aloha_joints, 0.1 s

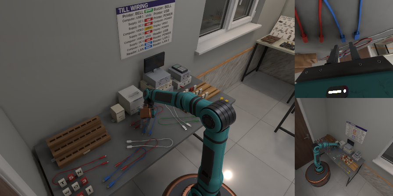R joints -12 4 114 31 91 -138, 524 217 843, -53 41 -74, -61 -79 -1, 33. Camera -261 519 1807, 71 -29 -64, -38 -93 0
[-0.212, 0.069, 1.991, 0.538, 1.595, -2.408, 0.30]

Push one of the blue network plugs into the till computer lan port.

[-0.214, 0.082, 2.019, 0.538, 1.561, -2.428, 0.30]
